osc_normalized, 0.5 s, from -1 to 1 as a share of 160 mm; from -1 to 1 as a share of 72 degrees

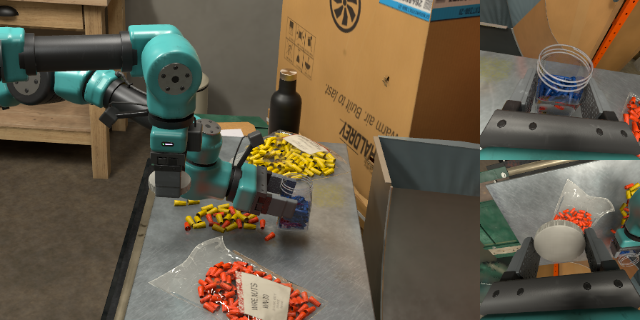R 705 -288 247, 0 0 -100, 5 100 0, 66. L 921 -95 92, 97 -4 -22, -5 -100 -2, 63. Camera 764 -1351 893, 4 87 -50, 100 -2 5

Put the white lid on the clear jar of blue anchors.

[0.093, 0.219, -0.040, -0.002, 0.001, 0.026, -0.19, -0.182, -0.235, 0.052, 0.022, 0.021, -0.312, -0.16]
